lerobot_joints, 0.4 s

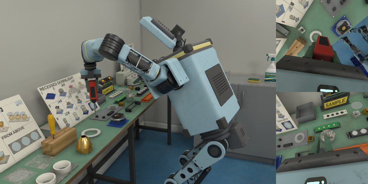R joints 101 49 -75 128 36 -78 -112, 553 -166 167, 76 14 -64, 18 -98 0, 16. L joints -5 135 32 99 -54 76 -18, 497 343 249, -1 -1 -100, -74 -67 1, 42. Torso joints 392. Base. Camera -504 1335 647, 54 -79 -29, -83 -56 -3
{"right_j1.pos": 100.7, "right_j2.pos": 48.9, "right_j3.pos": -74.8, "right_j4.pos": 128.1, "right_j5.pos": 36.0, "right_j6.pos": -78.2, "right_j7.pos": -111.5, "right_grip.pos": 15, "left_j1.pos": -5.3, "left_j2.pos": 135.4, "left_j3.pos": 31.8, "left_j4.pos": 99.0, "left_j5.pos": -53.6, "left_j6.pos": 75.7, "left_j7.pos": -18.2, "left_grip.pos": 38, "t1.pos": 391.9, "forward.pos": 0.0, "left.pos": 0.0, "turn_left.pos": 0.0}

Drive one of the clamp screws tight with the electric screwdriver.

{"right_j1.pos": 100.7, "right_j2.pos": 48.9, "right_j3.pos": -74.8, "right_j4.pos": 128.3, "right_j5.pos": 35.9, "right_j6.pos": -78.4, "right_j7.pos": -111.4, "right_grip.pos": 15, "left_j1.pos": -5.0, "left_j2.pos": 135.2, "left_j3.pos": 31.7, "left_j4.pos": 99.1, "left_j5.pos": -53.7, "left_j6.pos": 75.8, "left_j7.pos": -18.2, "left_grip.pos": 29, "t1.pos": 392.0, "forward.pos": 32.8, "left.pos": -48.3, "turn_left.pos": 0.0}
